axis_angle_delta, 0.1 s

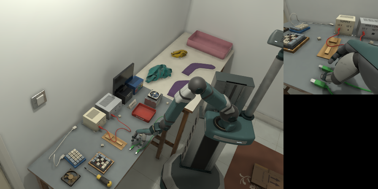R 232 -536 49, 56 -26 -79, -42 -91 0, 18, tips 15 24 124, 15 70 125, 6 44 74. Base. Camera 1206 -474 1388, -74 -5 -68, -16 98 10

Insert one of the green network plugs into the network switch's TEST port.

position: 0.3 0.0 -0.8; rotation: 0.03 -0.03 1.00 0.3; gripper: 1.8; thumb: 0.0 0.0 0.0; index: -0.1 0.0 0.0; middle: 0.0 0.0 -0.1
base: 0.0 0.0 0.0
